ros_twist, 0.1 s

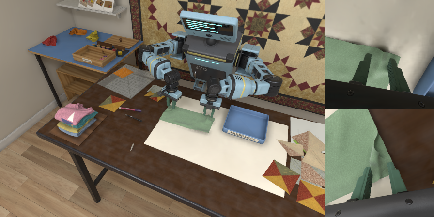R 552 -81 33, 0 -1 -100, -21 -98 1, 30. L 524 146 33, -2 -1 -100, -8 100 0, 32. Base. Camera 1435 329 900, -65 -35 -68, -46 89 -1

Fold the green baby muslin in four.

right_twist: {linear: {x: -0.001, y: -0.002, z: 0.148}, angular: {x: 0.00, y: 0.00, z: 0.00}}
right_gripper: {position: 0.030}
left_twist: {linear: {x: 0.003, y: 0.005, z: 0.141}, angular: {x: 0.00, y: 0.00, z: 0.00}}
left_gripper: {position: 0.032}
cmd_vel: {linear: {x: 0.000, y: 0.000}, angular: {z: 0.00}}
